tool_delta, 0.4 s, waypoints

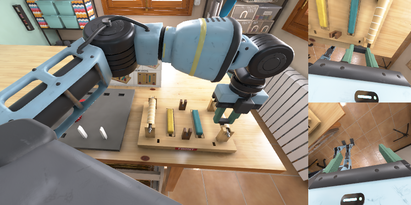R 449 204 -1, 0 100 0, 91 0 -40, 110. L 221 328 253, -1 100 -1, 100 1 -6, 35. Base. Head 24 45. Camera 473, 0 71 71, 100 0 0

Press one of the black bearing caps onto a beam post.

R500500499500500500500 L499535518499501500465 B500500500
